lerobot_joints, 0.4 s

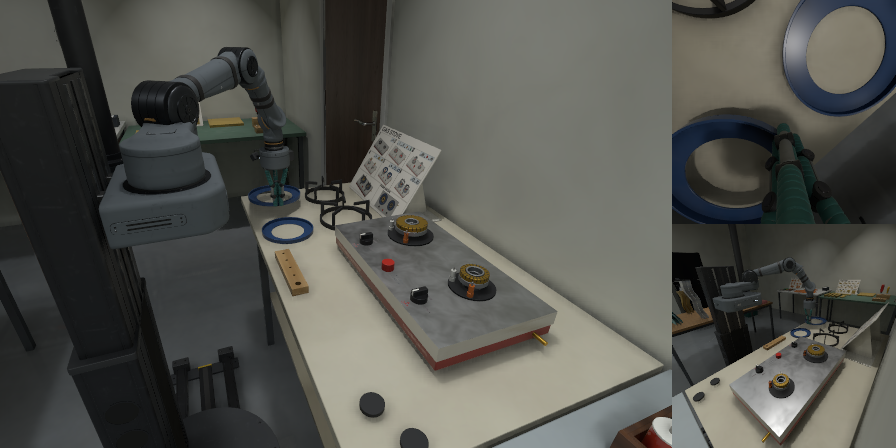R joints -85 36 70 74 -11 41 45, 371 493 56, 1 0 -100, -12 -99 0, 8. Torso joints 876. Base. Camera 109 -728 588, 33 83 -45, 93 -37 1
{"j1.pos": -84.7, "j2.pos": 36.0, "j3.pos": 69.7, "j4.pos": 74.4, "j5.pos": -10.9, "j6.pos": 41.3, "j7.pos": 44.8, "grip.pos": 6, "t1.pos": 875.8, "forward.pos": 0.0, "left.pos": 0.0, "turn_left.pos": 0.0}

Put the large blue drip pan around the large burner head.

{"j1.pos": -83.0, "j2.pos": 45.3, "j3.pos": 58.9, "j4.pos": 87.2, "j5.pos": -10.3, "j6.pos": 39.3, "j7.pos": 34.5, "grip.pos": 0, "t1.pos": 876.0, "forward.pos": -0.1, "left.pos": 0.0, "turn_left.pos": 0.0}
